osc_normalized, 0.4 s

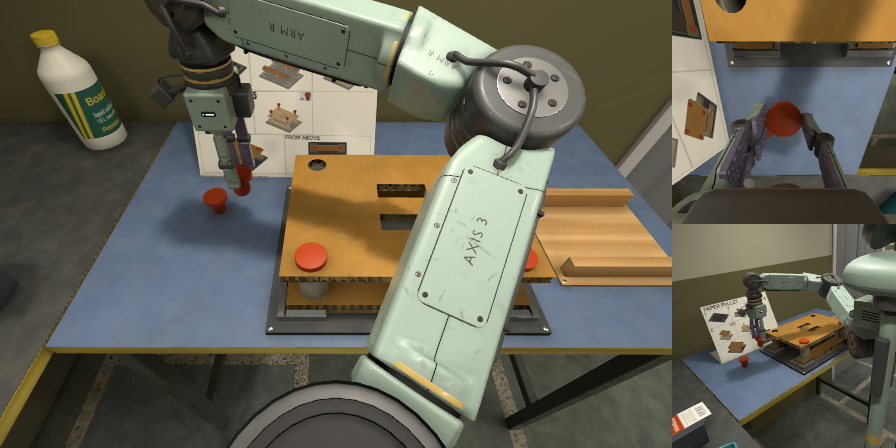R 661 164 150, 0 1 -100, -100 1 0, 43. Base. Head 0 49. Camera 234 0 495, 66 0 -75, 0 -100 0

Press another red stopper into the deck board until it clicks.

[0.178, -0.448, 0.238, 0.000, 0.000, 0.000, 0.44, 0.000, 0.000, 0.000, 0.000, 0.000]
